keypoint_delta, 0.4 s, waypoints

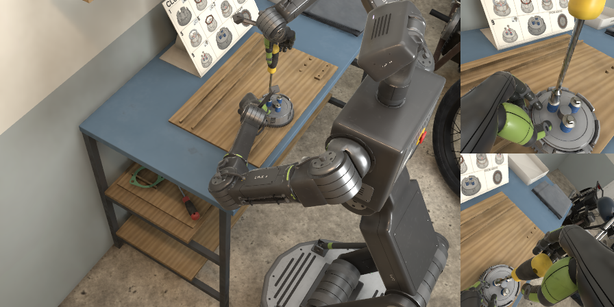R 144 1159 1329, -1 100 1, 37 0 93, 49, tips 15 15 124, 21 78 126, 4 79 125, -12 79 122, -27 81 109. L 129 1377 1306, 52 76 40, 61 1 -80, 10, tips 19 -28 124, 17 -63 125, 7 -44 73, -10 -41 65, -21 -39 59. Base. Camera 1434, 1 78 63, 100 -1 0

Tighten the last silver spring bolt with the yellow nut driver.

R501500501559501505441500496t500500500i500500500m500500500r500500500l500500500 L500508499501503493495504500t497501500i499497501m500500500r500500499l500500500 B500500500
